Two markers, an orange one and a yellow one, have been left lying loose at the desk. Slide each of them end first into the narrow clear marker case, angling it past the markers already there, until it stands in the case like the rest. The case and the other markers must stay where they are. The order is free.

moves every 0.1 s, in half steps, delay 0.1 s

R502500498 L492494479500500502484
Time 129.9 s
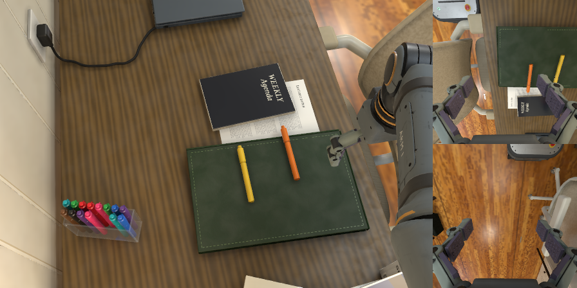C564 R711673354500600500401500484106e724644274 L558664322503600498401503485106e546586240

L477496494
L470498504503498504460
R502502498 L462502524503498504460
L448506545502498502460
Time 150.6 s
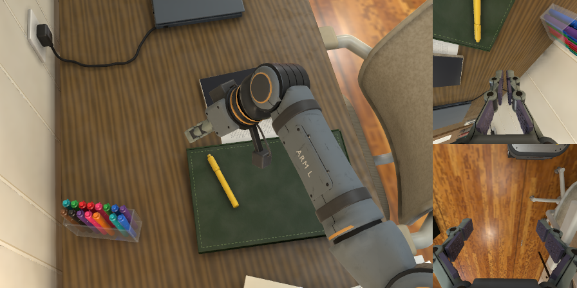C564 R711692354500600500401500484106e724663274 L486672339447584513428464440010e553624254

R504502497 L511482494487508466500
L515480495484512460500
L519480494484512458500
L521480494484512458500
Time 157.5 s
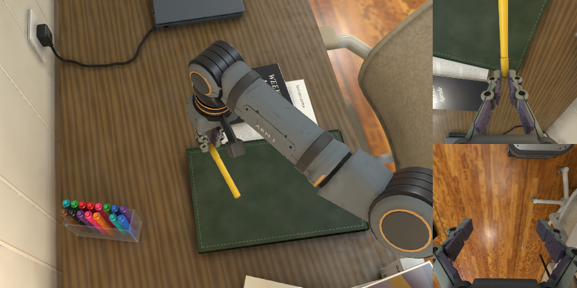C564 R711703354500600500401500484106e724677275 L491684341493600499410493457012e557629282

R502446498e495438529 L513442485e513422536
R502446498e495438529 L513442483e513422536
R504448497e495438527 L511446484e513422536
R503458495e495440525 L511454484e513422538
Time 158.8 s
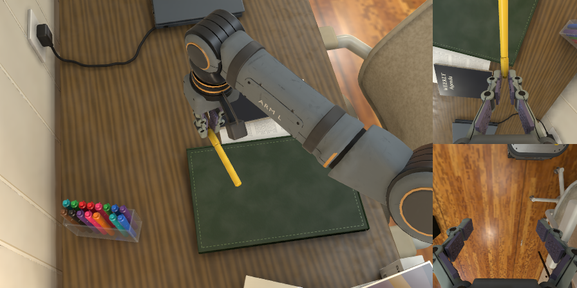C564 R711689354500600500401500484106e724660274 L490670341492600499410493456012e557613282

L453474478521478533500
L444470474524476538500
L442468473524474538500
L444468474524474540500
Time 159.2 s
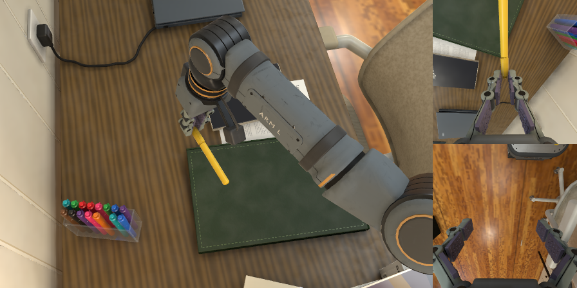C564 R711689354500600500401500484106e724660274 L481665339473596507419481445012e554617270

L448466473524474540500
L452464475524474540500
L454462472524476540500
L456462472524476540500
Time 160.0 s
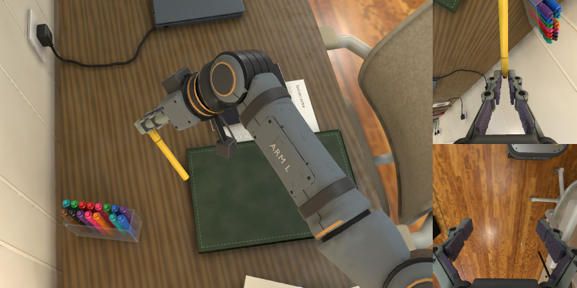C564 R711689354500600500401500484106e724660274 L465654335431571515450468420012e550614253

L465460456524474540500
L466460450524474540500
L467462445524474540500
L468464441524476540500
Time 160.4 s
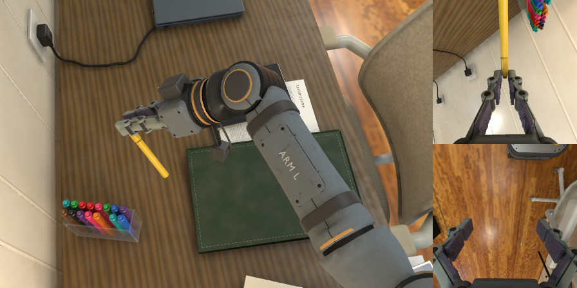C564 R711689354500600500401500484106e724660274 L459648330416553512469470410012e549613248

L471466434522476541500
L476468427522476541500
L477472423522474541500
L480476416524474540500
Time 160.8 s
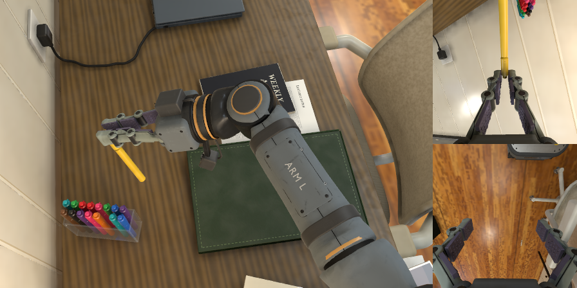C564 R711689354500600500401500484106e724660274 L454644324406534506484475404012e549612245

L483484414526476540500
L487492409526478540500
L490502408526478540500
L496510415523482534500
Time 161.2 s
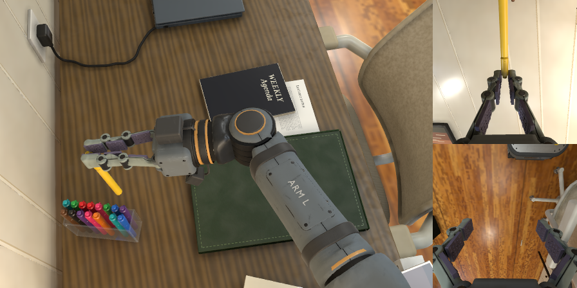C564 R711689354500600500401500484106e724660274 L450642311401510496503489401012e550615242

L501514431519486527500
L505510450514492518500
hold
hold
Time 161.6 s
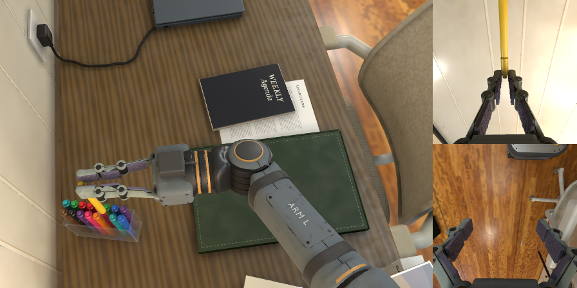C564 R711689354500600500401500484106e724660274 L449644303401497489511499401012e552619242

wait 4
L504494487
hold
hold
L504494487
hold
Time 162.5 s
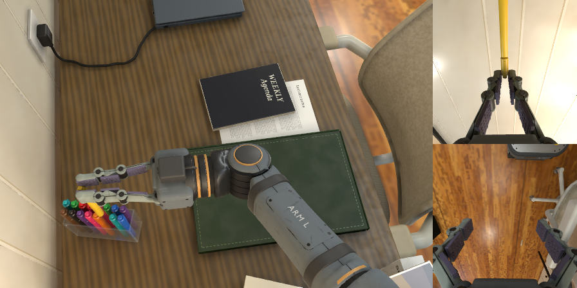C564 R711689354500600500401500484106e724660274 L449644302401496488512501401012e552620242

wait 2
L508502486500500500500
L508512488500500498500
L508522488
L506528489
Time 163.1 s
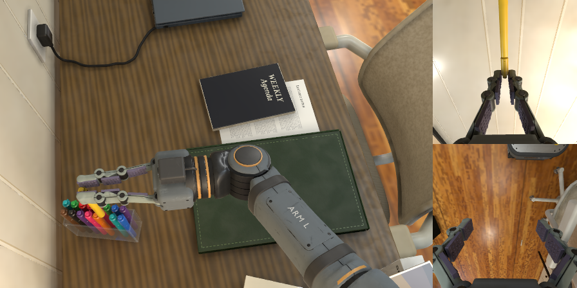C564 R711689354500600500401500484106e724660274 L449647302401497488512500401012e553621243

L506534491
L506542489
L506544491
L506546491
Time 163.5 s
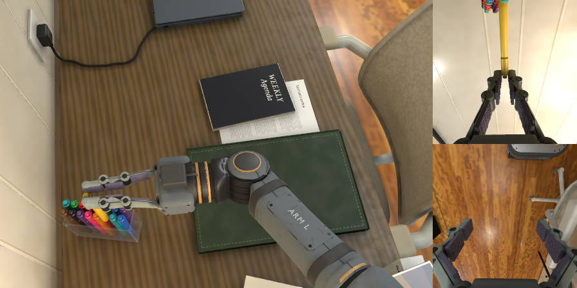C564 R711689354500600500401500484106e724660274 L449653302401497488512500401012e556627246

L506546491
L508546490
L508546490
L508546490
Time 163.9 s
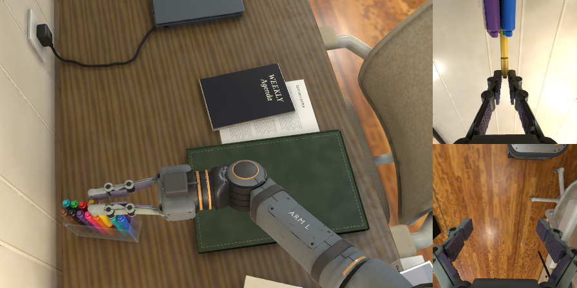C564 R711689354500600500401500484106e724660274 L449662302401497488512500401012e560632251

L508546490
L510544490
L510538490
L513530491
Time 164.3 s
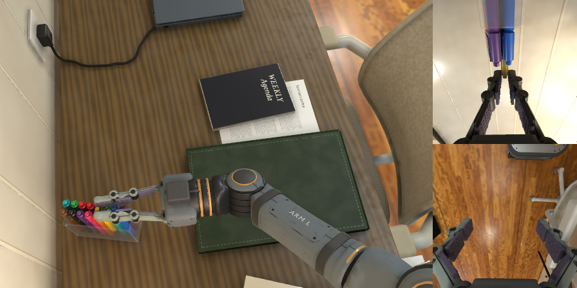C564 R711689354500600500401500484106e724660274 L449670302401497489511500401012e563635258

hold
L513504491
hold
hold
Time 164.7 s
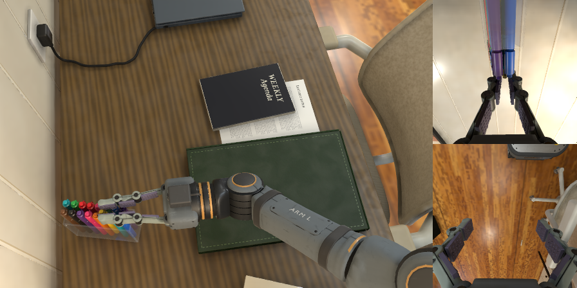C564 R711689354500600500401500484106e724660274 L449674302401497489511500401012e564635262

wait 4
L512488488
hold
hold
hold
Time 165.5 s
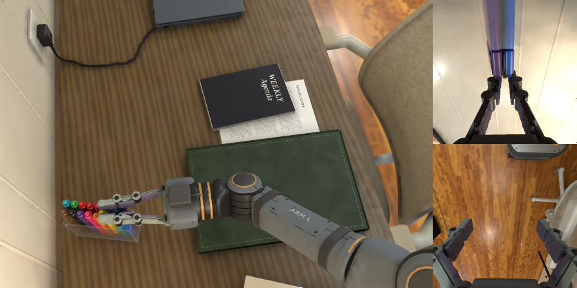C564 R711689354500600500401500484106e724660274 L449673302401497489511500401012e564635261

hold
L510492490500500500510
L510492490500500500509
hold
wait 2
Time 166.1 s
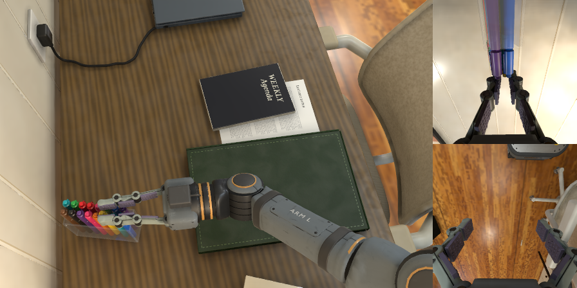C564 R711689354500600500401500484106e724660274 L449673302401497489511500401021e564635261

hold
hold
hold
hold
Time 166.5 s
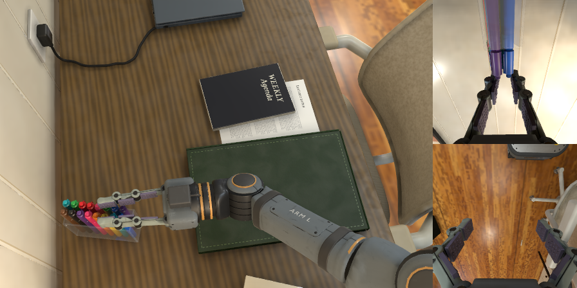C564 R711689354500600500401500484106e724660274 L449673302401497489511500401021e564635261

hold
hold
L515480495500500502519
L524468499500500502540
L541450510500500502540
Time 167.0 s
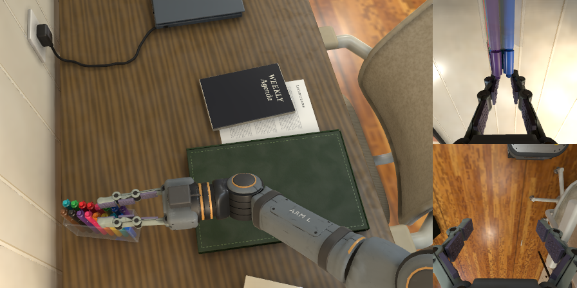C564 R711689354500600500401500484106e724660274 L450673303401497489511500401021e564635259

L561440519500500500540
L581432527500498500540
L594430533500498500540
L596432532500498502540
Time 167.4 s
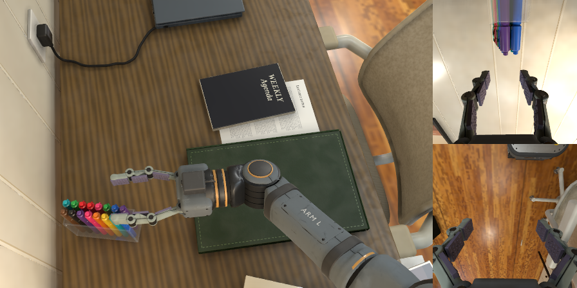C564 R711689354500600500401500484106e724660274 L459664308401498489511500401066e562635248

L589438530502498502534
L569448521
L549460513
L527474503
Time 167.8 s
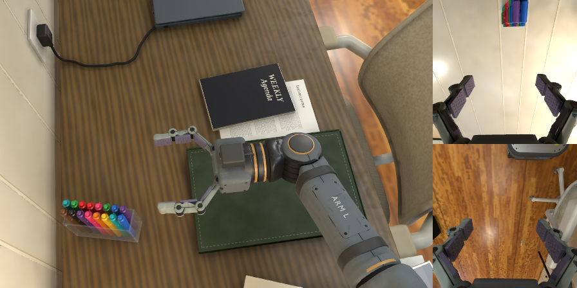C564 R711689354500600500401500484106e724660274 L473656314401498489511500401106e561634244

hold
L504492491500500502500
hold
L502496489
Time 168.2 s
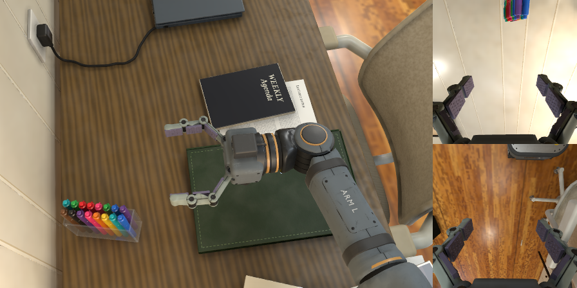C564 R711689354500600500401500484106e724660274 L475654315401498489511500401106e561634244

hold
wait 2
L500498492
hold
hold
